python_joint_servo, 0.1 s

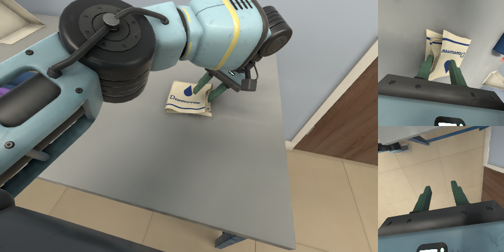R joints 147 59 -88 113 -73 103 -33, 466 -289 152, 1 0 -100, 100 -1 1, 46. L joints 135 -11 -115 42 98 -109 56, 610 69 33, -10 56 -82, -12 81 57, 38. Torso joints 254. Base. Head 14 52. Camera 232 18 366, 60 15 -79, 24 -97 0
right.servo_j([2.558, 1.024, -1.537, 1.967, -1.272, 1.797, -0.584])
right.gripper.move(0.046)
left.servo_j([2.359, -0.192, -2.007, 0.728, 1.707, -1.910, 0.972])
left.gripper.move(0.038)
torso.move(0.254)
base.move(0.000, 0.000, 0.000)
head.move(0.245, 0.907)

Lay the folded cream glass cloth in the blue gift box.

left.servo_j([2.360, -0.190, -1.998, 0.730, 1.709, -1.901, 0.975])
